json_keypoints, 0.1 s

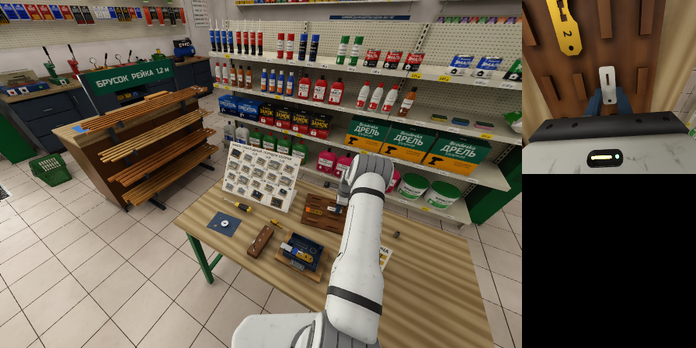R 663 -277 30, 1 0 -100, 93 -37 1, 25. Base. Camera 9 148 824, 77 -2 -64, -3 -100 0
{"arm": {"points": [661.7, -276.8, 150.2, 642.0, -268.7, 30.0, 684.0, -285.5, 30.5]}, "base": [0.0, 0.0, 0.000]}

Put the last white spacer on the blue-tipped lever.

{"arm": {"points": [660.0, -275.3, 169.1, 642.5, -268.1, 48.9, 680.0, -283.1, 49.3]}, "base": [0.1, 0.0, 0.000]}
